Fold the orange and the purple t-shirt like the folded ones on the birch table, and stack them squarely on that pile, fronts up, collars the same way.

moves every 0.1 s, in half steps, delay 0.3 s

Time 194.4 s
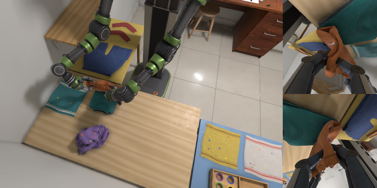C566 R415723371551578536477473593001t500487645i512506647m488505648e435663436 L449724361470572563417514446000t500513645i512496646m488497646e536664399

R499516484499502498500 L498514486504494492500
R500516485499502498500 L498512488504496492500
R498514486 L499512490504496492500
R498514488500502500500 L500510492502496493500
R500510492500502500500 L503510495503496495500
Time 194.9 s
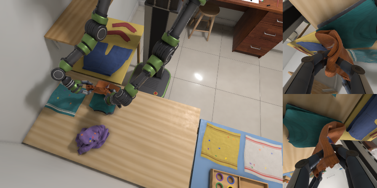C566 R414727367554577534479473594001t500487645i512506647m488505648e432658431 L448728357472571565421521443000t500513645i512496646m488497646e532658393

R501506496
L504500499499498498500
hold
hold
hold
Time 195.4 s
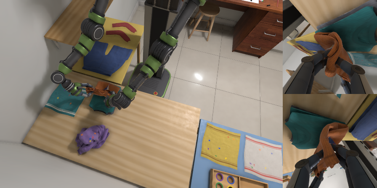C566 R413730364555576534479473594001t500487645i512506647m488505648e429654427 L447731355474570566423526441000t500512645i512496646m488497646e528653389

hold
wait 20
R504498501500498500500 L505498503497502505500
R504500501501496502500 L505498503496504508500
R504502501503496503500 L505500503493504513500
R503502503504494505500 L505500503492506515500
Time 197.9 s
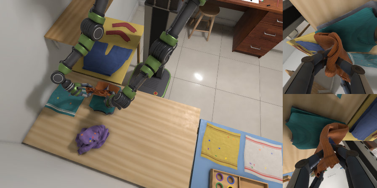C566 R413730364555577534480473594001t500487645i512506647m488505648e429653427 L447731355474571565424526441000t500512645i512496646m488497646e528653389

R503502501504494505500 L505502503491506518500
R503500501502494506500 L505502503489506518500
R504500501502494506500 L505500503490506516500
R505500503 L505502503491504513500
hold
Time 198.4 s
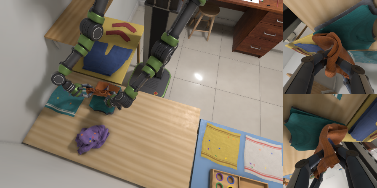C566 R413731364552577537477471593001t500487645i512506647m488505648e429652425 L447731355470572563420517443000t500513645i512496646m488497646e531656391

hold
R503498503
L504498501500502500500
hold
hold
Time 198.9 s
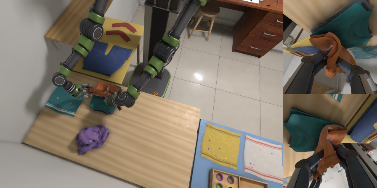C566 R413732363549578539475470592001t500487645i512506647m488505648e429651424 L447732355466572560417507444000t500513645i512496646m488497646e533659393

L503496503
L503496503
hold
hold
hold
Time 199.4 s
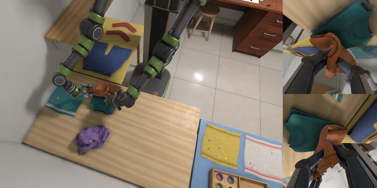C566 R413732363549578539475470592001t500487645i512506647m488505648e429651424 L447732355466572561417507445000t500513645i512496646m488497646e533659393

hold
R505496503
hold
hold
R503496503
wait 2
R503496503
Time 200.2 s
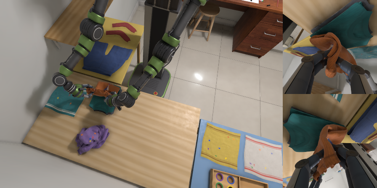C566 R414732364549578539475470592001t500487645i512506647m488505648e429651424 L447732355466572561417507445000t500513645i512496646m488497646e533659393

R504496505 L504498505 B501500500
R505496509 L505498509 B503501500
R505496515 L507498515 B506501500
R506498519 L506498519 B508501500
R508498525 L507498523 B511502500
R507498529502498499500 L507498529 B512503500
R509498535 L508498533 B514503500
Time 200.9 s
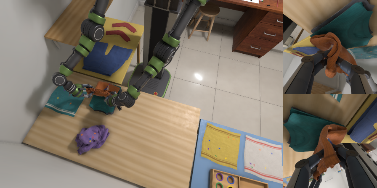C566 R414731364549578539475470592001t500487645i512506647m488505648e430653424 L448732355466572560417507445000t500513645i512496646m488497646e534660393

R511498536 L511498536 B515502500
R510498541 L510496539 B516502500
R508498539 L510498539 B516503500
R508498539 L510498539 B515503500
R510496539 L510498539 B515503500
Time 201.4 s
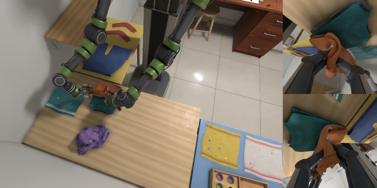C566 R414732363549578540474470592001t500487645i512506647m488505648e432660424 L447732354466572560417507445000t500513645i512496646m488497646e536665392

R512498538 L510498539 B515503500
R509498537 L509496535 B514503500
R508498531 L509498531 B512502500
R506498527 L508498527 B510501501
R505498524 L505498524 B508501500
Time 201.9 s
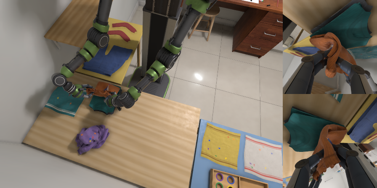C566 R414731363549578539474470592001t500487645i512506647m488505648e435666424 L447732354466572560417507445000t500513645i512496646m488497646e539670392

R505498517 L505498517 B506501500
R504496511 L504498511 B504501500
R504498507
R503498503 L503498503
hold
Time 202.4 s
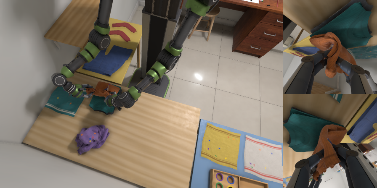C566 R413732363549578540474470592001t500487645i512506647m488505648e436669424 L447732354466572560417507445000t500513645i512496646m488497646e541672391

hold
hold
hold
hold
R501502498 L501502498502500499500
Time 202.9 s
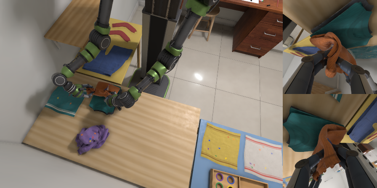C566 R414732364549577540474469592001t500487645i512506647m488505648e436669424 L447732355466572560417507445000t500513645i512496646m488497646e541673391

R501506496499502498500 L501504496503498497500
R500510492 L500508492505498494500
R497512490501504498500 L498508488506498492500
R496512487501504498500 L498512486506498492500
R495514485499506498500 L498514486508496491500
R497516484499506496500 L497516484508496491500
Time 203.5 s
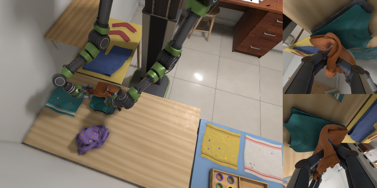C566 R413733363550577539475470592001t500487645i512506647m488505648e436669423 L447733353467572562418510444000t500513645i512496646m488497646e540672390

R497518482499506496500 L497516484508496491500
R495518483501506496500 L497518484508496491500
R495520483501506498500 L497520484507496489500
R495520483500506500500 L497520482507496489500
R497520484 L499520482505494490500
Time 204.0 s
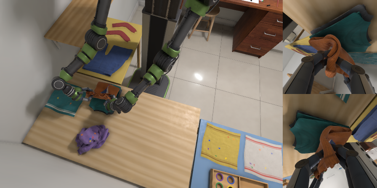C566 R412737359554575537477470593001t500487645i512506647m488505648e432666419 L446736350470570565420519443000t500513645i512496646m488497646e535668384

R497520484499504504500 L499520482501492491500
R500518485500504506500 L499520484498490492500
R500518487500504506500 L500518485496488495500
R500516487500502506500 L500518487496490495500
R498516486500502506500 L500518487496490495500
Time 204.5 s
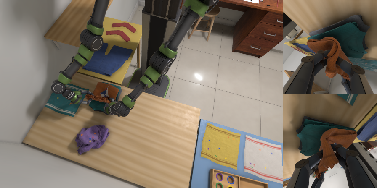C566 R411742355555575536481470593001t500487645i512506647m488505648e428661413 L445741346473569567424527441000t500513645i512496646m488497646e528661377

R498516488 L498516486496490495500
R499514490499504504500 L501516489496492495500
R500510494 L501512491497492497500
L503506495
L504502499499498498500
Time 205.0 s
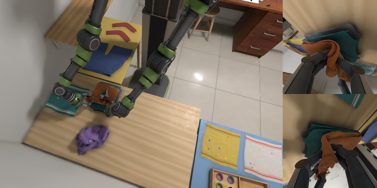C566 R410746352553577535483469593001t500487645i512506647m488505648e426656409 L444746343470572563430529435000t500513645i512496646m488497646e526658374

R502498501501500502500
hold
hold
hold
hold
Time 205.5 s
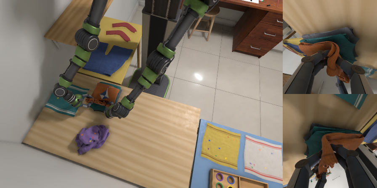C566 R410747351553578535485468594001t500487645i512506647m488505648e424654407 L444747342470572562432529433000t500513645i512496646m488497646e524656372

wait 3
R503496503
hold
R506496505 L506498505
R506496506500500500500 L506498506
R509498508 L510498512502502499500
R509500510501498498500 L510498514504502499500
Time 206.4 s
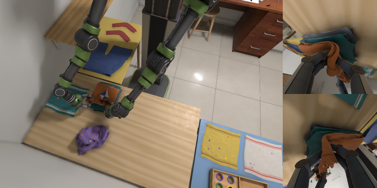C566 R410747351553578535485468594001t500487645i512506647m488505648e424654407 L444747342470572562432529433000t500513645i512496646m488497646e524656372

R510500512 L513500515504504501500
R510500514503498497500 L514500517504504501500
R513500515503498497500 L514500519506504500500
R513500515503498497500 L514500519
R513500515503498497500 L514500519506502498500
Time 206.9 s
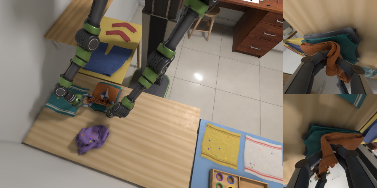C566 R411747352553577535484468593001t500487645i512506647m488505648e425655407 L445747343471572563431530434000t500513645i512496646m488497646e525657373

R513500515 L514500519506504498500
R513500515503500497500 L514500519
R512500513501500498500 L514500517504504501500
R510498512501498498500 L513500515
R510498512501498498500 L510500514504502501500
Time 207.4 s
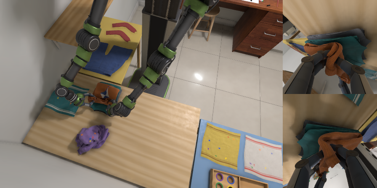C566 R413748354555575538482466592001t500487645i512506647m488505648e425656408 L447748347473569567430533437000t500512645i512496646m488497646e526658374

hold
L506498506502502499500
R505498503
hold
hold
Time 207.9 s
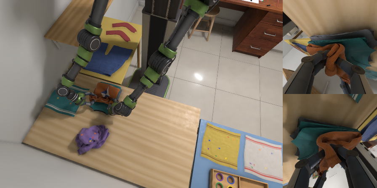C566 R414748356556573539481466592001t500487645i512506647m488505648e426657409 L449749349474567569428535439000t500512645i512496646m488497646e527660375

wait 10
R503496503
R502488506 L503490503501502502500
R502478508 L504480505499504504500
R503470510499500498500 L504472505499506509500
R504464511 L504468507499506509500
R504460513 L505464509499508511500
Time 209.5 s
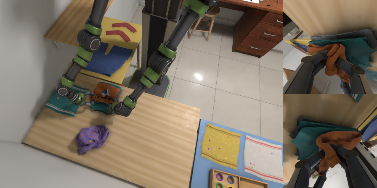C566 R414748356556573539481465592001t500487645i512506647m488505648e426657409 L449748350475567570428535440000t500512645i512496646m488497646e527659375

R503458516499500498500 L503462510499508511500
R503456516 L504460511500510513500
R503456518498498499500 L504460513500510513500
R506454519 L505458515500510513500
R506454521498498501500 L505458515498510513500
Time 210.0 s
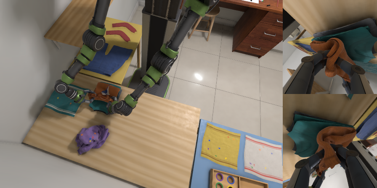C566 R415741358556573539480466592001t500487645i512506647m488505648e431663416 L449742351474566570423529444000t500512645i512496646m488497646e531664379

R508452525499498502500 L506456519494508514500
R508452527497498505500 L506454521492506515500
R509450531497498505500 L510454526492504515500
R512450534497498505500 L511454530492504515500
R514450538497498505500 L512454534491506517500
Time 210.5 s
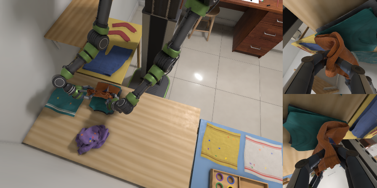C566 R415732362556574538479468592001t500487645i512506647m488505648e435668423 L449733353473565571417521449000t500512645i512496646m488497646e536668384

R514452540497498505500 L513456536491506517500
R513454542497498505500 L514456538491506517500
R513456542497500505500 L514458540490506516500
R514458544497500505500 L513460542490504516500
R515460548495502504500 L514462544490504516500
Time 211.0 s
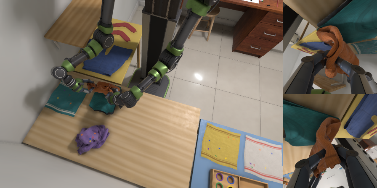C566 R417722369552577537479469593001t500487645i512506647m488505648e441673431 L451724359468566567413507451000t500512645i512496646m488497646e544674393

R516462552494504502500 L514464544493502517500
R516464554492504502500 L515464543494502514500
R516466554492504502500 L516466545496500514500
R516468554492504502500 L517468547498500513500
R517472555494506502500 L515470550498500513500
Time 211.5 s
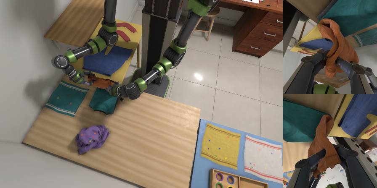C566 R419713379550580534481472594001t500487645i512506647m488505648e447677439 L453716368462567563412494453000t500512645i512496646m488497646e552678402

R518476557494506502500 L515472550496500514500
R518480557493508504500 L515476550495500512500
R516484560493508504500 L517480549497500511500
R516486560493510504500 L515484550499500511500
R516488558492510502500 L515486548501498510500
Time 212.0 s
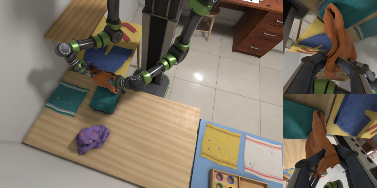C566 R423707390549583527486477596001t500487645i512506647m488505648e454680448 L456709378455565561413484454000t500512645i512496646m488497646e560680410

R516490552493508504500 L514488546502498508500
R514494544495506506500 L516490545502498508500
R511496536499500511500 L516490545502500508500
R509498531504498511500 L515492543502500508500
R510498526505494515500 L513496542
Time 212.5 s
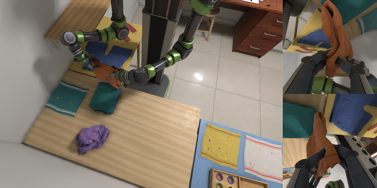C566 R426704402549585519493482598001t500487645i512505647m488505648e463681457 L458706388450562560415477453000t500512645i512496646m488497646e568681418

R509500522507494515500 L512498538504498505500
R508500519506494513500 L511500534
R507500517506496513500 L512502534503498503500
R506502513505496511500 L509502531503500503500
R505502511503496510500 L510504526503500503500
